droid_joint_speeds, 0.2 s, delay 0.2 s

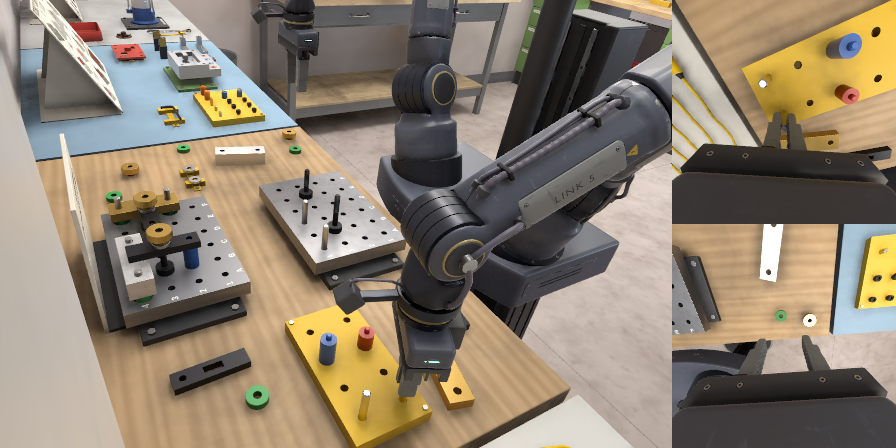R joints -7 -10 -27 115 -25 69 -12, 285 -381 173, 0 0 -100, 0 -100 0, 50. L joints 32 28 24 100 -38 57 -16, 450 334 56, 0 0 -100, -45 -89 0, 8. Torso joints 528. Base. Camera 733 600 540, -42 -70 -57, -88 46 8

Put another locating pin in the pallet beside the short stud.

[0.00, 0.00, 0.00, 0.00, 0.00, 0.00, 0.00, 0.54, -0.05, -0.27, 0.10, -0.19, 0.23, 0.41, -0.16, 1.00, 0.000, 0.000, 0.000, 0.00]
